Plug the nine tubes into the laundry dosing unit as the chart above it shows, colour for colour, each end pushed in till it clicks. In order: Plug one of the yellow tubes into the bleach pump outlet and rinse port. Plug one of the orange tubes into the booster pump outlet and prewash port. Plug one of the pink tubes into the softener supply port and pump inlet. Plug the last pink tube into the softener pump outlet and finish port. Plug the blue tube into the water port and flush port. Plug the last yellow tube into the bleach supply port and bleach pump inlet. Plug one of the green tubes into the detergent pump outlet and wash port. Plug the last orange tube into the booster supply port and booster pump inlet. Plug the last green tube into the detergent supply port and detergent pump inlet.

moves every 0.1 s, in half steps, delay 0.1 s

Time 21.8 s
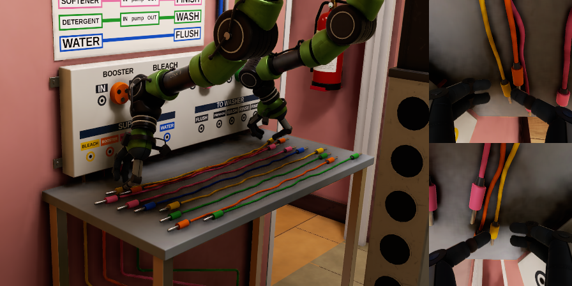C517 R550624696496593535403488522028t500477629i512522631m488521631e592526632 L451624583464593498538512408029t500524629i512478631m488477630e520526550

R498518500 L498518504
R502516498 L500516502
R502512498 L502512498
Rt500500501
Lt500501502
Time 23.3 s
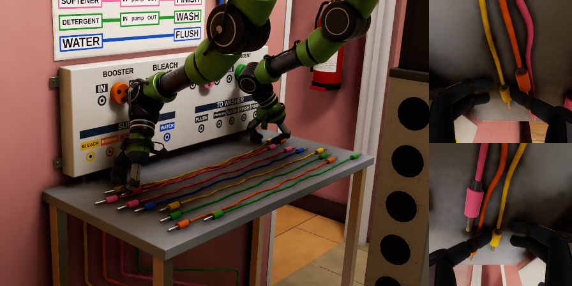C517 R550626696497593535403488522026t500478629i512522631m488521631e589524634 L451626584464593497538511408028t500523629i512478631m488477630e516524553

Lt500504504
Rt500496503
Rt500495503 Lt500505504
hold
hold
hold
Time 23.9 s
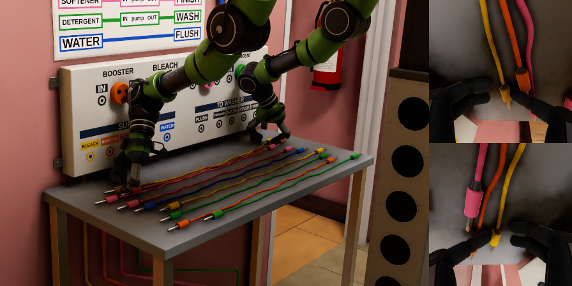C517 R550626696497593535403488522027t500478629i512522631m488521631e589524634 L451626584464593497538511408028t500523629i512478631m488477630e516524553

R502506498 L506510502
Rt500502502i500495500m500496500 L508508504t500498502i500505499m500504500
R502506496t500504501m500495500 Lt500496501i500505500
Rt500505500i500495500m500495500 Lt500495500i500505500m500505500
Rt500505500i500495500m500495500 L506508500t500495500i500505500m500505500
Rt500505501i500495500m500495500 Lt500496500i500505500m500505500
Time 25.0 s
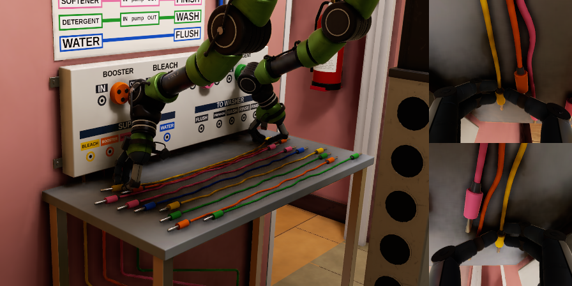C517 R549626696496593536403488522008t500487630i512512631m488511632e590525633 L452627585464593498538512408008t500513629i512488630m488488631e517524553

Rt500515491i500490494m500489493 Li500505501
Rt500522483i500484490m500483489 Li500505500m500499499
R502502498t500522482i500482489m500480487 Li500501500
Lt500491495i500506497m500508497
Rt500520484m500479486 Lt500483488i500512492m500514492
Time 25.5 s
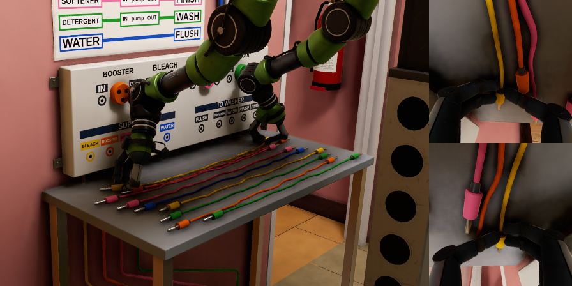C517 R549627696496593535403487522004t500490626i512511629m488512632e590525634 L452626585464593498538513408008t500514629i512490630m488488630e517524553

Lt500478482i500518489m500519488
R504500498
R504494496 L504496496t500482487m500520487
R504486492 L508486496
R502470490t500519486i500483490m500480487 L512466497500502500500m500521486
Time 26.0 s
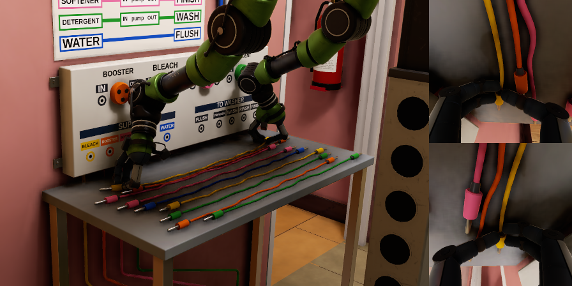C517 R550627696496593535403488522004t500490627i512511630m488512632e591525633 L452627585464593498538512408001t500509625i512495628m488487632e518525552

R505456486500498500500t500516489i500486492m500483489 L518446497500504502500t500485490i500511493m500519488
R505446484500492500500t500514491i500488493m500484490 L526424499502510502500t500487492i500509495m500517490
R505446482500486500500 L532414504502516502500t500485490i500510493m500518488
R503460488 L526434503t500483488i500512492m500520487
R500480494500494500500 L514466503500508500500t500481485i500514490m500522485
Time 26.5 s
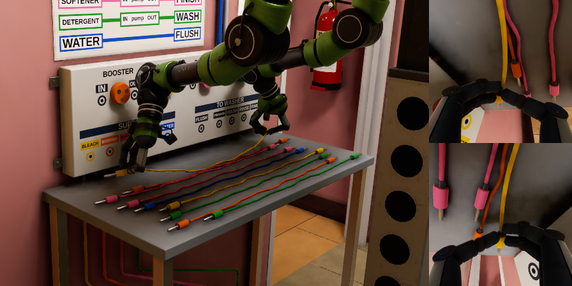C517 R550616693494594535402488516004t500490627i512511630m488512632e599529625 L457612585463593501531513406001t500509626i512495628m488487632e530530542

hold
hold
hold
hold
hold
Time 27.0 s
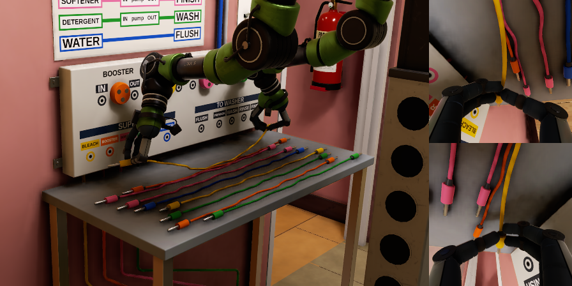C517 R549615693494594535402488515004t500490627i512511630m488512632e599529625 L457610586464593501530513405001t500509626i512495628m488487632e530530542

L498506500500502500500
L494518506500504498500
L485536513500506496500
L481548519500510496500
L481552519500510496500
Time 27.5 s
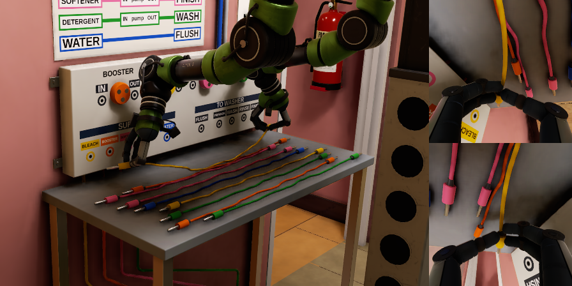C517 R550615692494594535402488515004t500490627i512511630m488512632e599529625 L456614587465594502527513405001t500509626i512495628m488487632e526528546

L485550515500508496500
L492542508
L498532502
L502522498
L502516498t500482486
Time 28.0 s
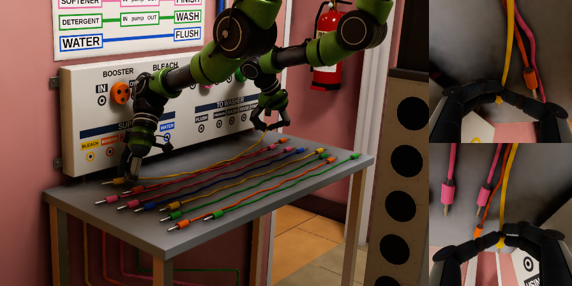C517 R550615692494594535402488515004t500490627i512511630m488512632e599529625 L453625590467594504523512404001t500509626i512495628m488487632e520525552

Lt500488491i500508494m500516489
Lt500500499i500496499m500505495
Lt500509503i500488502m500496498
Lt500510504i500487502m500494500
Lt500509504i500490502m500493501
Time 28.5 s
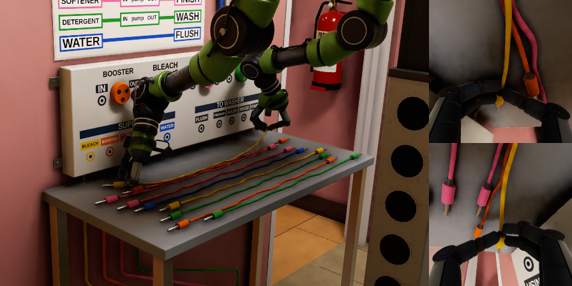C517 R550615692494594535402488515004t500490627i512511630m488512632e599529625 L453626590467594504523512404009t500514627i512488629m488486629e519525553

Lt500504502i500496501m500497501
hold
L502500498
L502504498t500502500
L502508498
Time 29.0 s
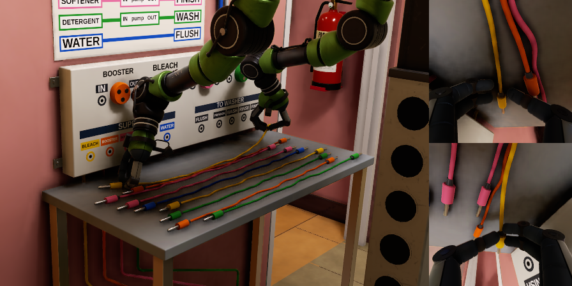C517 R550615692494594535402488515004t500490627i512511630m488512632e599529625 L453626590467594504523512403019t500518629i512482631m488482631e519525553

L502508498
hold
Lt500503502
Lt500503503
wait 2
L496502496502504500500t500504503i500499500m500499500
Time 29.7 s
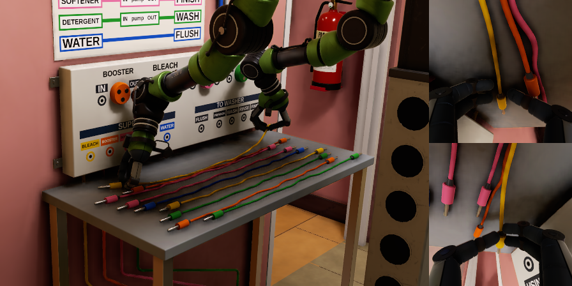C517 R550615692494594535402488515004t500490627i512511630m488512632e598529625 L453627590467594503523512403019t500518628i512482631m488482631e518524554

L492500494t500505504
L485496489502506500500
L481496487500506500500t500505503
L481502485
L485508489
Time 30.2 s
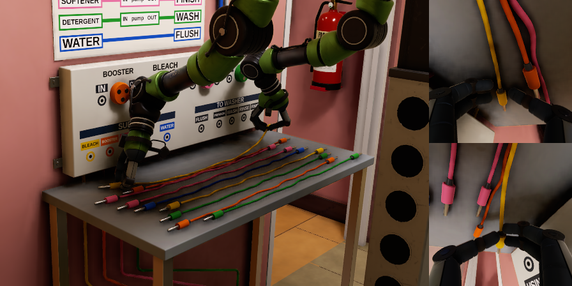C517 R550615692494594535402488515004t500490627i512511630m488512632e599529625 L450626588468595505520512403023t500521630i512481631m488481631e518525553

L492510492
L496510496t500497501i500504500m500504500
Lt500496501i500505500m500505500
Lt500496501i500505500m500505500
Lt500496501i500505500m500505500
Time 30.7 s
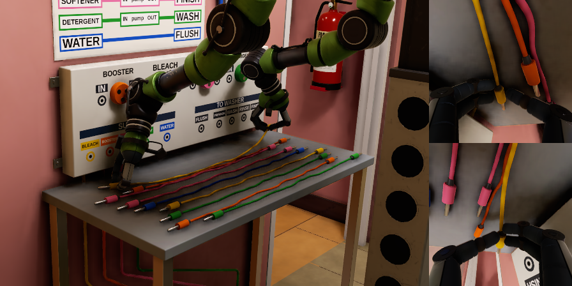C517 R550615692494594535402488515004t500490627i512511630m488512632e598529625 L449627587468594505520512403013t500515628i512485630m488485631e516524553

Lt500496501i500505500m500505500
Lt500502501i500500501m500505499
Lt500501500i500500501m500501499
Lt500491495i500507497m500507496
Lt500483488i500514492m500514491
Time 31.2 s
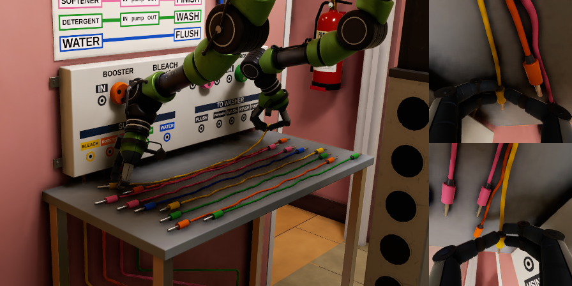C517 R550615692494594535402488515004t500490627i512511630m488512632e599529625 L448627588467594505519512403008t500513628i512487630m488489630e516524553

Lt500478482i500518489m500519487
R502498498 Lt500480484
R502492496 L506496494
R502484494 L508486494t500481486
R504470490 L512466497
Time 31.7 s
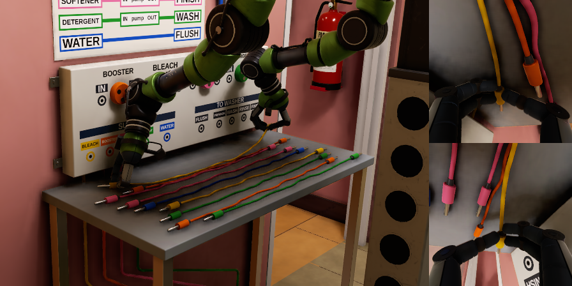C517 R550614692494594535402488515004t500490627i512511630m488512632e599529625 L449627587468595505520512403005t500510626i512488629m488488631e517525552

R505458486500498500500 L518444499500504502500t500484489i500515492m500517490
R503450484500492500500 L528424499500510500500t500487492i500513494m500514492
R503450484500488500500 L534414500500514500500t500486491i500513493m500515491
R502464490500490500500 L526434501t500484489i500515491m500517489
R502482496500494500500 L514466501500506500500t500482487i500517490m500518488
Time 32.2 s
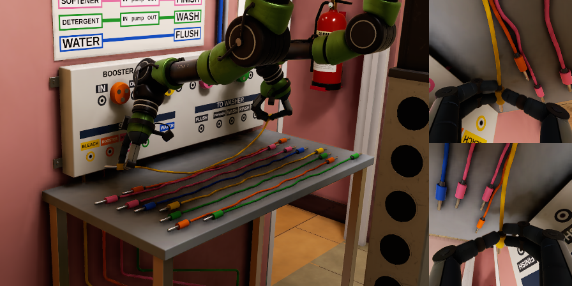C517 R550605689492594534401488510004t500490627i512511630m488512632e604530621 L454611587468594507513512402005t500510626i512488630m488488631e529529543

R500496500 Lt500481486i500518489m500519487
hold
hold
hold
R502496496500496500500 L508488498500502500500
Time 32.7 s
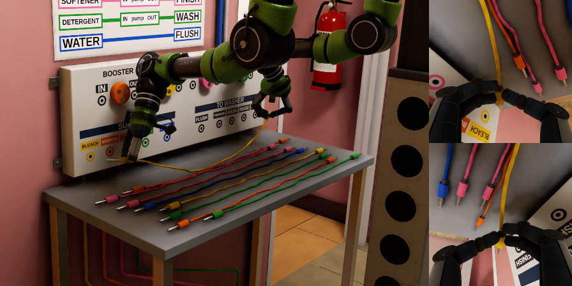C517 R550604689492594534401488509004t500490627i512511630m488512632e604530620 L454610588468595507512512401004t500510626i512488630m488488631e529529543

R500492496500492500500 L514474499500506500500
R498486496500484500500 L524450503500514500500
R496480496500476500500 L532426506500522500500
R494478496500468498500 L540404508500528500500
R494480496500464498500 L546390508500532500500
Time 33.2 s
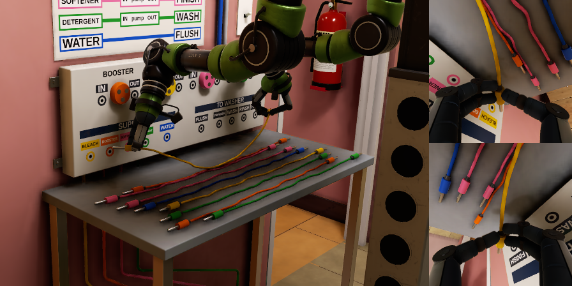C517 R549601689487594532401489495004t500490627i512511630m488512632e607531619 L460598589469595511500512401004t500510626i512488630m488488631e535531537

R494488498500462500500 L551388513502534500500
R496498502500462500500 L555392519502534502500
R496508504500462500500 L560410535500534500500
R496512504500462500500 L563432553500534500500
R496516506500460500500 L568456575500536500500
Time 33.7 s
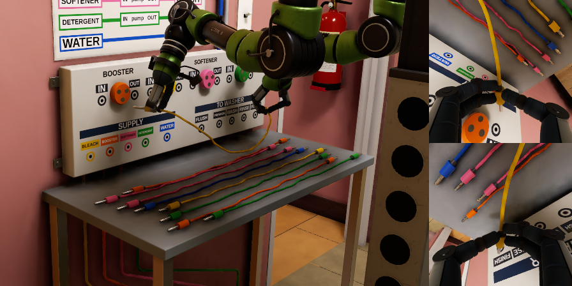C517 R547601689479594527407489466004t500490627i512511630m488512632e610531616 L472576595473594519474512404004t500510626i512488630m488488631e542532531

R498516506500460498500 L574472592500536500500
R498518504500460498500 L577482600500534498500
R498516504500462500500 L577486602500534498500
R498516504500462500500 L575488600500534498500
R496516506502462500500 L569488598500534498500
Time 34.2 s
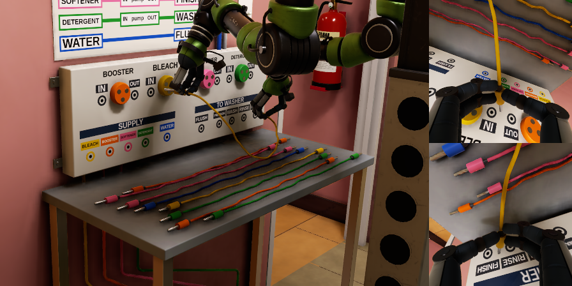C517 R546605690473594519422489439004t500490627i512511630m488512632e612532615 L489572617479595525450512414004t500510626i512488630m488488631e540531539

R496516504502460500500 L554496589500534498500
R496516504500462500500 L534506578500534498500
R498514504500464500500 L509518559498532498500
R496512504500470500500 L492524542498528498500
R498508502500476500500 L483522525498522498500
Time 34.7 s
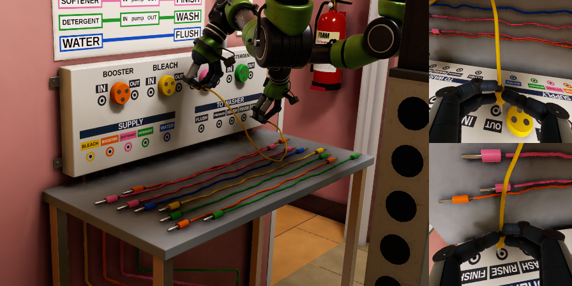C517 R545609692469594510442490419004t500490627i512511630m488512632e613532614 L496574634487595528430511430004t500510626i512488630m488488631e539529549

R498504500500484500500 L485516513498514500500
L492506506498508500500
hold
hold
hold
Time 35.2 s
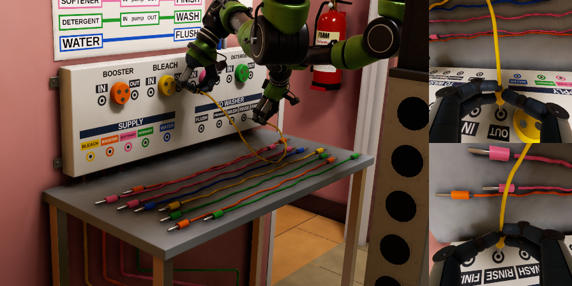C517 R545610692468594508448490415004t500490627i512511630m488512632e613532614 L494576636490596527425510434004t500510626i512488630m488488631e538529550

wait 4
R498498498 L500500498
R496500500 L498500500498502498500
R492500502500500498500 L496500502496502496500
R490500505 L494500502496504496500
R486500509 L492500504
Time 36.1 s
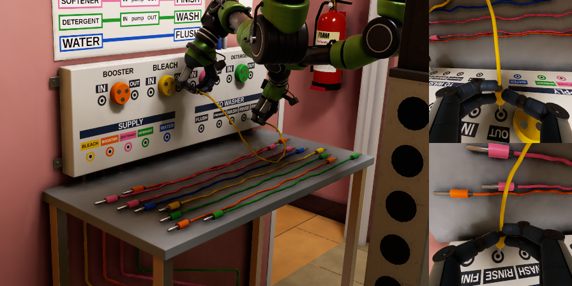C517 R543610692469595508448490415004t500490627i512511630m488512632e612532616 L493576637492596526425511435004t500510626i512488630m488488631e537528552

R483498513 L490498505498502498500
R483498515 L490496507
R483498515 L488496509
R481496517 L488498509
R479498515t500516488i500485491m500483489 L487498511
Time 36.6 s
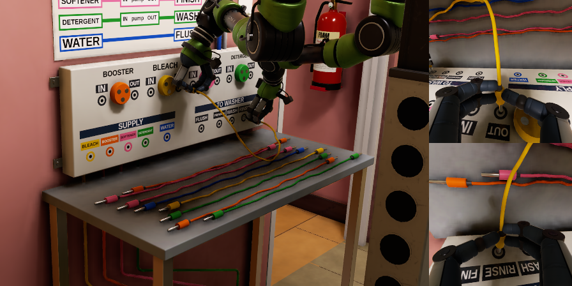C517 R540610696469595508448490415004t500490627i512511630m488512632e608531619 L491576639493597525424511436004t500510626i512488630m488488631e535527555

R475496517t500515490i500486492 L487498511
R469492520t500517487i500484490m500482488 L485498511
R467492520t500519485i500483489m500480486 L483498511
R461488524500500502500t500520484i500482488m500479486 L483498511
R454486530 L483498513
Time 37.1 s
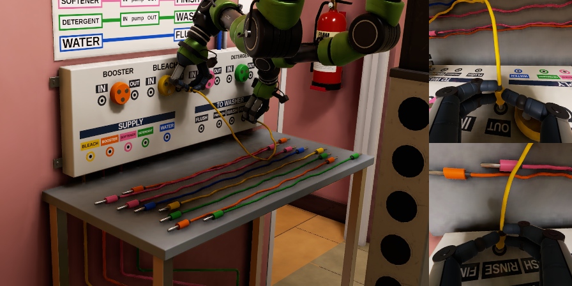C517 R537610698470595508447490416004t500490627i512511630m488512632e604530623 L489576641493597524424511436004t500510626i512488630m488488631e534526558

R450488530i500482489 L481498515
R455488526 L479498515
hold
R467488516 L490500505
R479492511 L494500504
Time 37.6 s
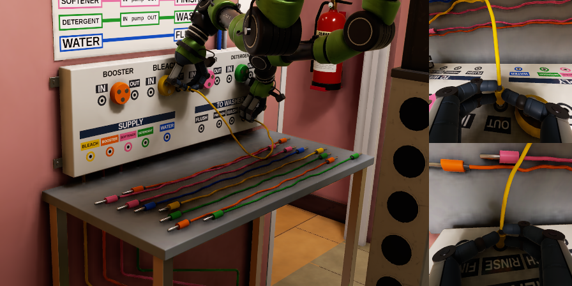C517 R536610700470595507447489416004t500490627i512511630m488512632e601529625 L488576642493597524424510436004t500510626i512488630m488488631e533526560

R490494503 L498500500
R496496500 L500500498
R496498498
L498500498
hold
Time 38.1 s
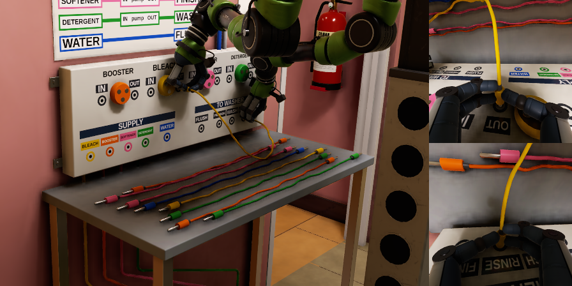C517 R536610699469595508447489416004t500490627i512511630m488512632e603530624 L487576642493597525424511436004t500510626i512488630m488488631e533526558

hold
hold
Lt500484488i500516490m500518489
Lt500493496i500507495m500508494
Lt500506502i500497499m500497498
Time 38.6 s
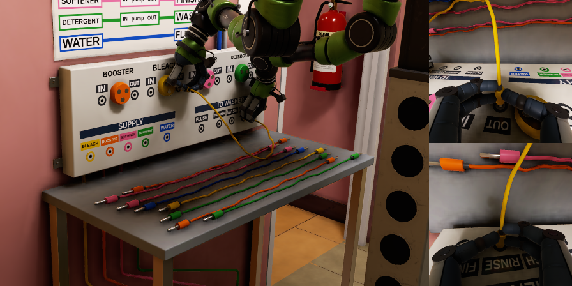C517 R536610699469595507447489416004t500490627i512511630m488512632e603530624 L487576642493597525424511436005t500510626i512488630m488488631e533526558

L500500498500498500500t500510504i500493501m500493500
L502500496502490502500t500511504i500493500m500493500
L506500494504484504500i500494501
L508500492506478506500t500503500i500498500m500498500
L508500494506478506500t500499500
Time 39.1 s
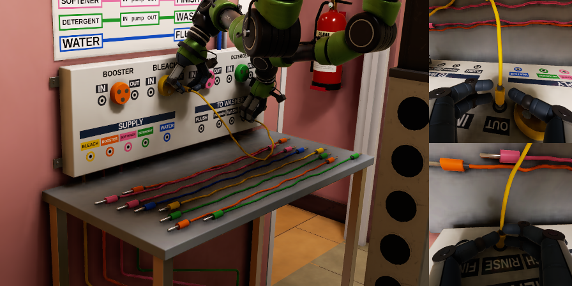C517 R536610699469595507447489416004t500490627i512511630m488512632e604530623 L488576642488596526429510430023t500521630i512480631m488481630e534526558

L506500496506484504500t500499500
hold
hold
L500498496500500500500t500496500i500504500m500504500
Lt500495500i500505500m500505500
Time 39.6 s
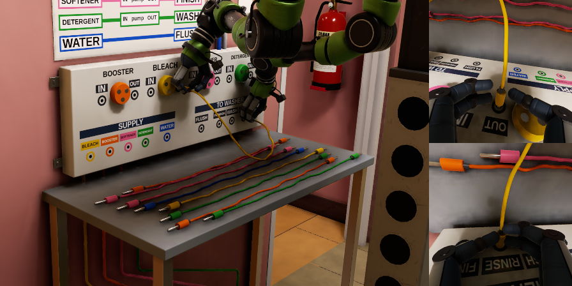C517 R536610699469595507447489416004t500490627i512511630m488512632e603530623 L489576642485595527434511425021t500519630i512481630m488482630e535527557

Lt500495500i500505500
Lt500495500i500505500m500505500
Lt500495500i500505500m500505500
Lt500500499i500505500m500505500
Lt500501499i500505500m500499500
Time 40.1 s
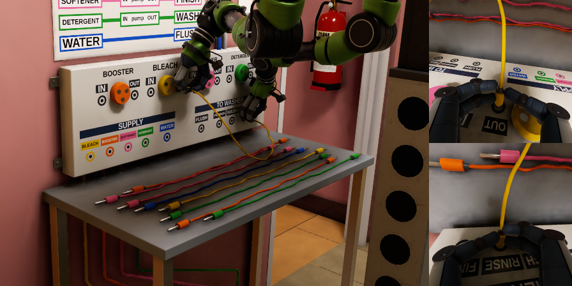C517 R536610699469595507447489416004t500490627i512511630m488512632e604530624 L489576641485595527434511426009t500514630i512489631m488487631e535527557

Li500505500m500499499
Lt500499500i500500499m500501500
Lt500490494i500506496m500509496
Lt500482488i500511492m500514493
Lt500485489i500511493
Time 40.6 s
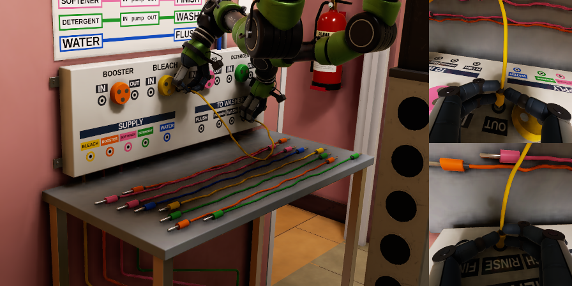C517 R536610699469595507447489416004t500490627i512511630m488512632e604530624 L489576642485595527434511426006t500512628i512491630m488487631e535527557

L498498500t500484489i500512493m500515492
L492498504t500485489i500513492m500516490
L486496509t500485490
L477494517t500483488i500515491m500518489
L471492523t500482486i500517489m500520487
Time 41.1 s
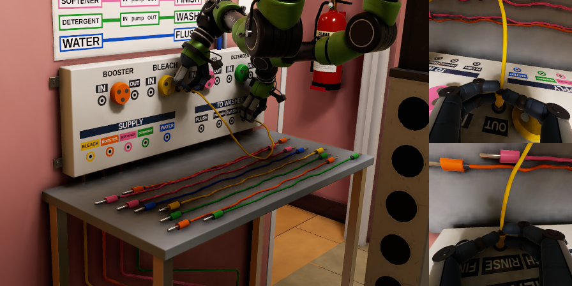C517 R536610699469595508447489416004t500490627i512511630m488512632e603530624 L488576642485595526434510426004t500510625i512491630m488487631e534526559

R494498500 L465492528t500482486i500518488
L462492532
L464492530m500520486
L469490526
L471492525
